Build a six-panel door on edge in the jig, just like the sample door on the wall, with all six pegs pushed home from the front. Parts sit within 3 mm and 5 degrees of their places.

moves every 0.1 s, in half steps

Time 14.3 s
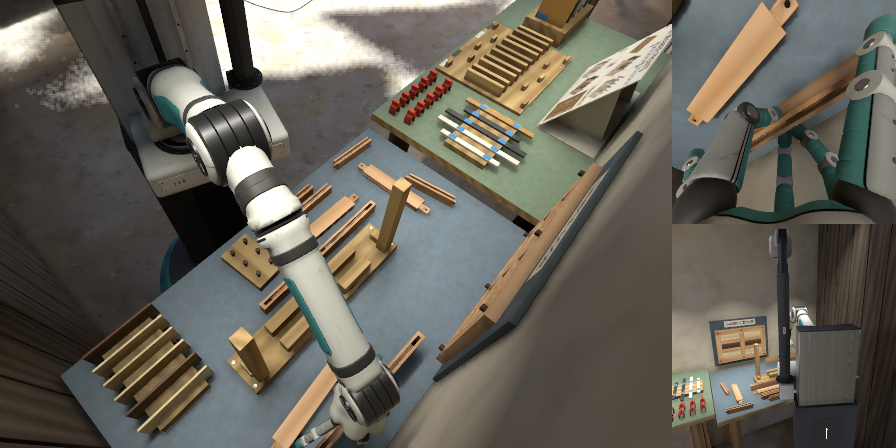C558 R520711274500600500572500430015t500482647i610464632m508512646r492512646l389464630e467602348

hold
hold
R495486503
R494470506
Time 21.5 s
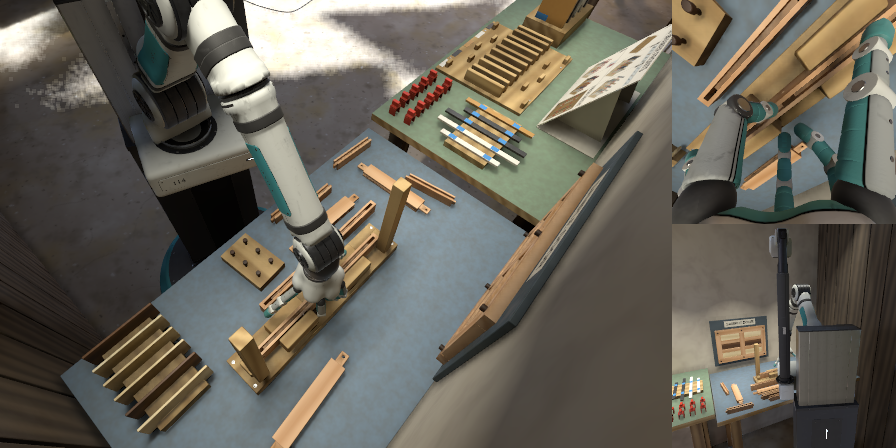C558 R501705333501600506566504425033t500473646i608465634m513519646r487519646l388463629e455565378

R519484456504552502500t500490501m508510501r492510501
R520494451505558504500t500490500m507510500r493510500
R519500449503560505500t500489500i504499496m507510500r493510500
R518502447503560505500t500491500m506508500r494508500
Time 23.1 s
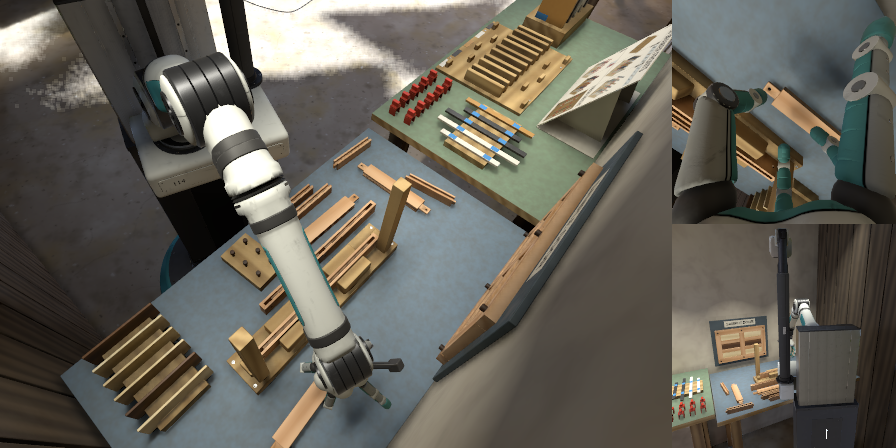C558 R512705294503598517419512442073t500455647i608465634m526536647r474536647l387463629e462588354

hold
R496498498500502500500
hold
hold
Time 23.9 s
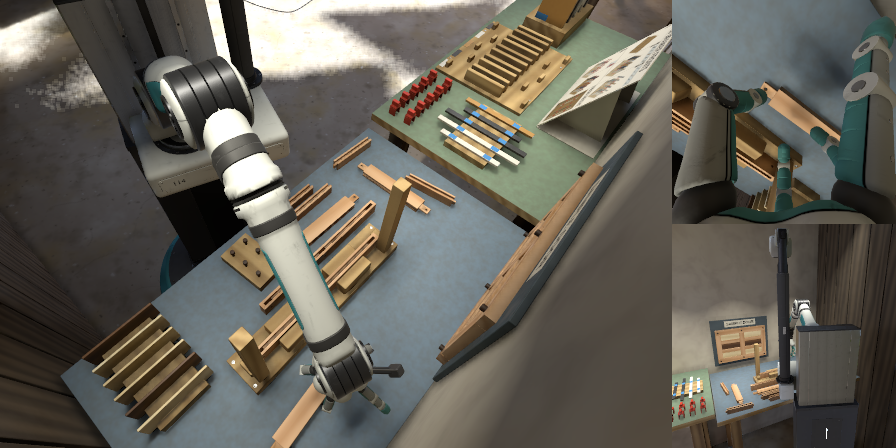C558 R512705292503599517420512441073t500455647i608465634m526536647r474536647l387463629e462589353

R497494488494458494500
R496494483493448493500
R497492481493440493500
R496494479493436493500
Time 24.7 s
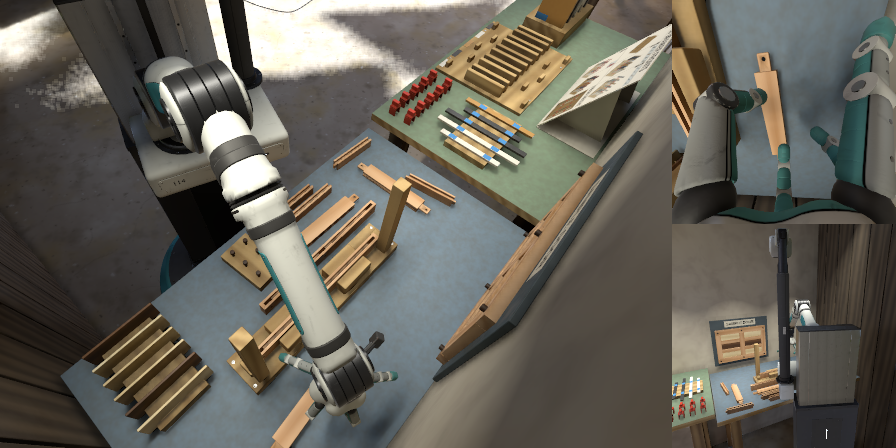C558 R511704285501600510487510401073t500455647i608465634m526536647r474536647l387463629e462590352

R483506499492436496500
R476510507493436497500
R470514513493436497500
R468518517493436497500
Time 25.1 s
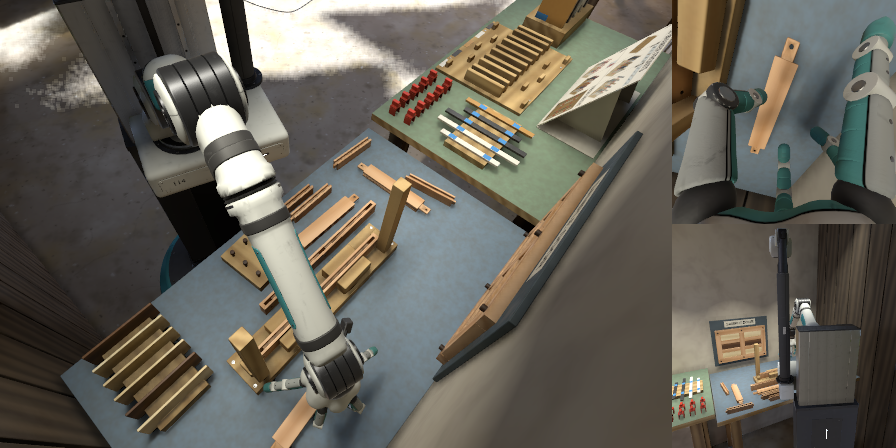C558 R507706285500600505534505406073t500455647i608465634m526536647r474536647l387463629e460587354

R469518518493438497500
R471516517494444499500
R474512515496452501500
R482506512497464499500
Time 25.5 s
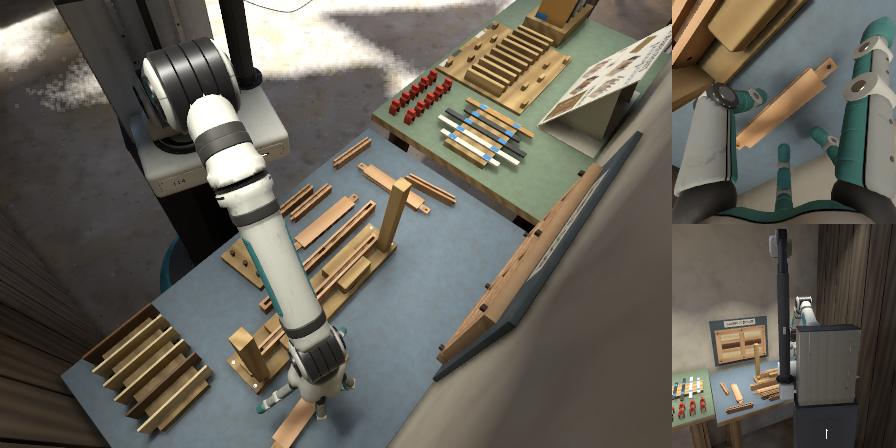C558 R500710289500600500573500432073t500455647i608465634m526536647r474536647l387463629e458583355

R488504508498478501500
R493500504498490501500
hold
R498498501
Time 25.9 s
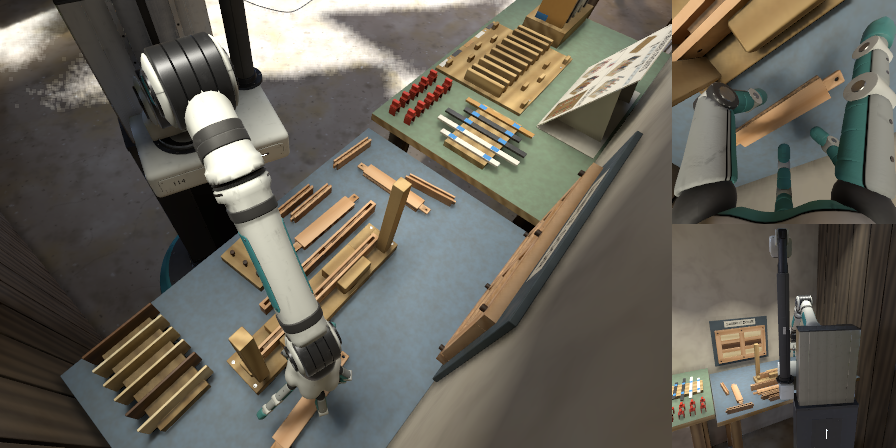C558 R499711290500600499580500440073t500455647i608465634m526536647r474536647l387463629e458582356

hold
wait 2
R504514495502500499500t500504500i505498496m498497500r502497500
R511530491t500508500m496494500r504494500
R512546489t500511500m494492500r506492500
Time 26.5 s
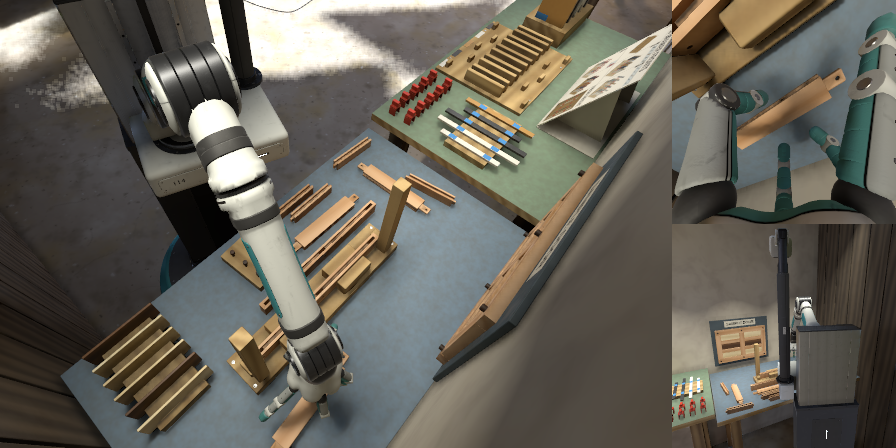C558 R500714289500600500580500440067t500459647i611464631m524534647r476534647l387463629e459586354

R512550489t500511500m493491500r507491500
R507546493500500500500t500511500i501500499m493490500r507491500
R503538498t500511500m493490500r507490500
R498528501t500506500m497495500r503496500
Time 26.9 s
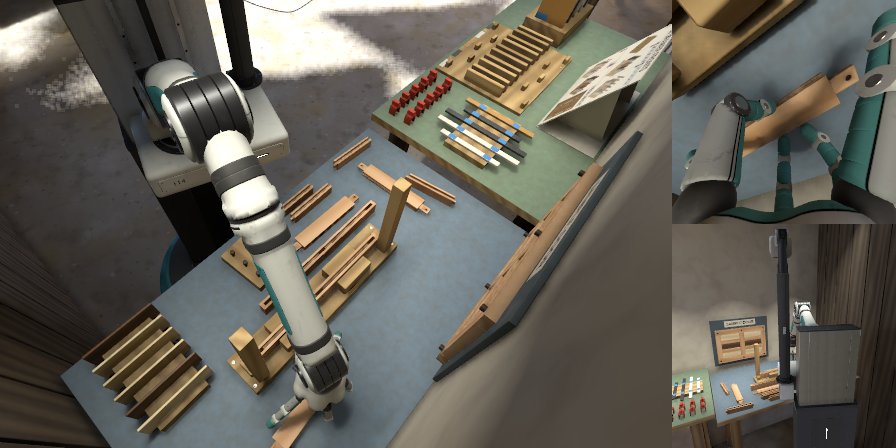C558 R503723287500600501580501440043t500471647i612463629m518524647r482525647l387463629e462593350

R497520502t500502499m499499499r500499499
Rt500509495i498501502m498493497r502494497l501500501
R498504501t500510495i495502504m498492496r502493497l503501503
Rt500511495i494502505m497491497r503491497l504501503
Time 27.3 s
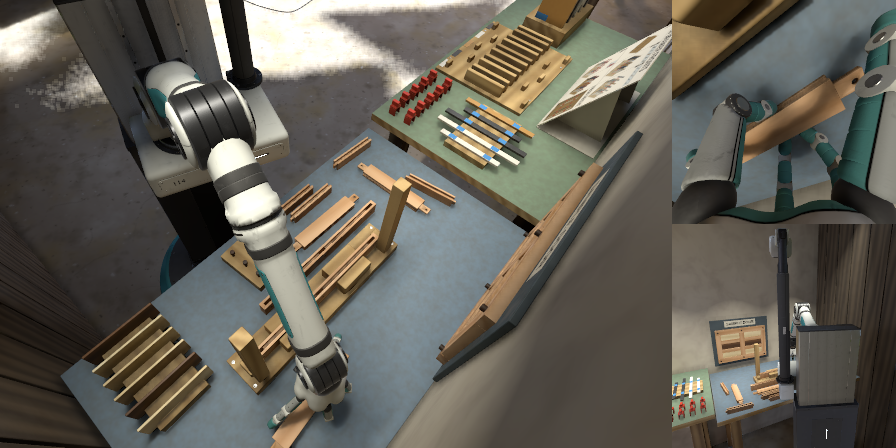C558 R503727287500600500580500440040t500473647i611464631m515524647r484524646l388464630e462595349

Rt500511496i494502505m497490497r503491497l504501503
Rt500512495r503490496l503501502
R496498501t500513494i496501503m497489496l505502504
R496492501t500514494i496501503m496489496r504489496l505502504
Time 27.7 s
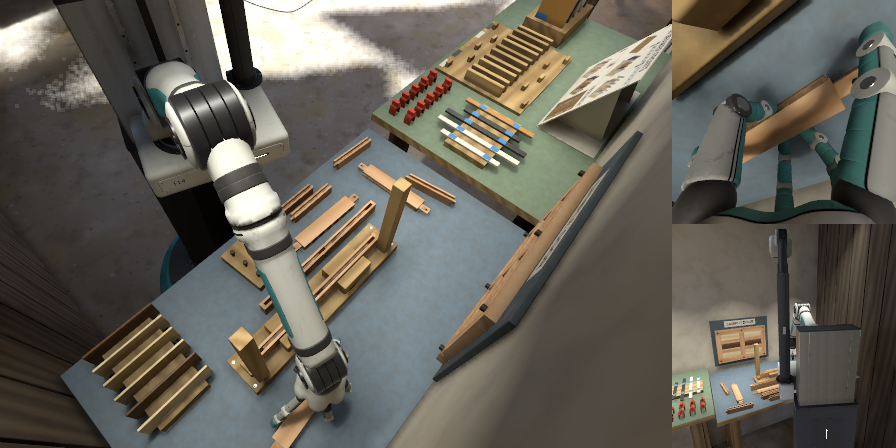C558 R503727287500600500580500440039t500473647i605466636m515523647r485523646l393465634e462595349

R497482502t500515493i496501503m496488495l505502504
R498464501t500516493m496487495r504488496l504501503
R499452498t500517492i497501502m495487494r505487494l504501502
R497452499
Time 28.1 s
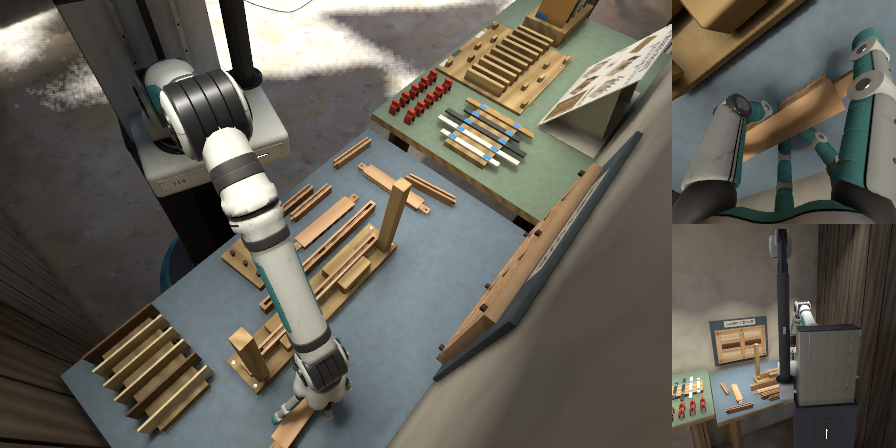C558 R503722287500600500580500440038t500473647i602467638m515522647r485523647l398467638e461591351

R498460501t500518491i497501502m495485493r505486493l503501502
R498476501t500519490
Rt500520490i497501502m494484493r505485493l502501502
hold
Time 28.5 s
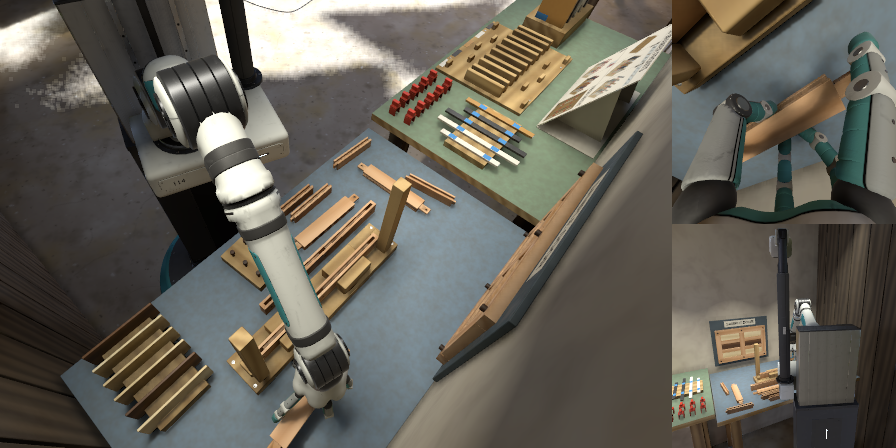C558 R503716287500600500580500440038t500473647i599468640m515522646r485522646l401468640e460588353

Rt500522489i498501501m494483492r506484492l502501501
R497496499
R497486499501502497500t500523488i498501501m493482491r506482491l503501501
R496472498503508493500
R494450494504514488500t500525486i497501501m493480490r507481490l502501501
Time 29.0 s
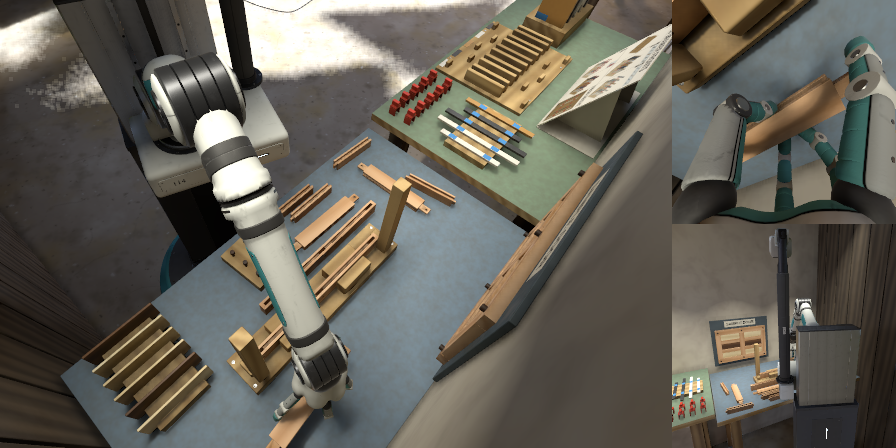C558 R503714287502600501578499438037t500473647i596469642m515522646r485522646l405469642e459587353

R494430492504520481500
R493412490503526476500t500526485i497501502m492479489r508480489l502501502
R491400489505528475500
R491396489505526472500t500527485i498500502m492478489r508478489l503501502
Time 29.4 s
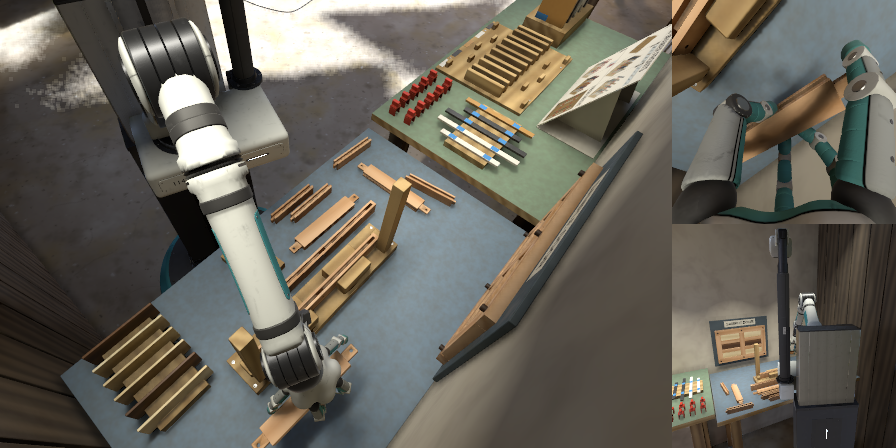C558 R502699285516599502568491427037t500473647i593470643m515522646r485522646l406470643e451577358

R492396488504526471500t500528484i498501501m491477488r508478488l503501501
R491396489504524471500
R489396491504524471500i498501501m492477488l503501501
R489396491503522472500
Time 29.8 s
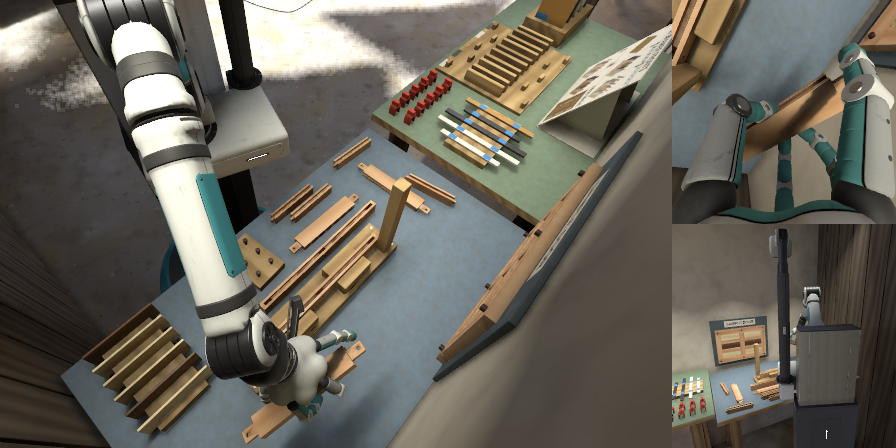C558 R501675282539592500547480414037t500473647i591471645m515521646r485522646l409470644e442567365

R489396491503520472500
R487398494500520471500
R485398496500520471500i499500500r507477489
R485396496498518472500
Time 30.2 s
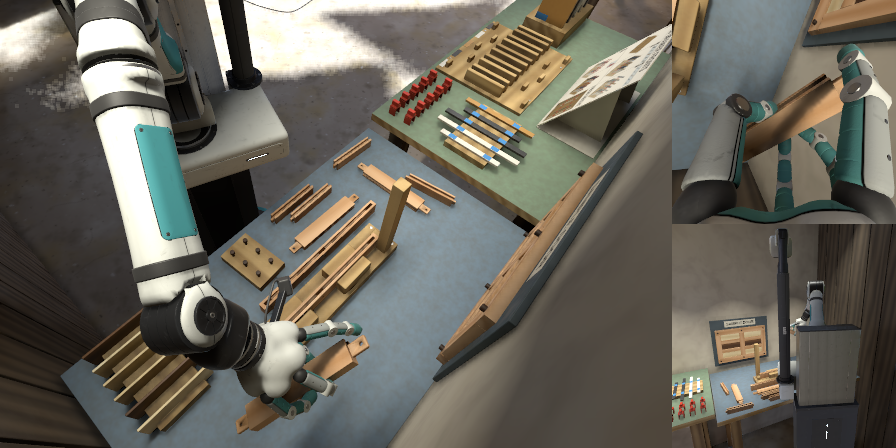C558 R499653280557582492528472408037t500473647i590471645m515521646r485522646l410470644e434560374

R485400496498516472500
R483410497497514473500
R483422499497512478500
R488442501499508484500m493477488r506477488
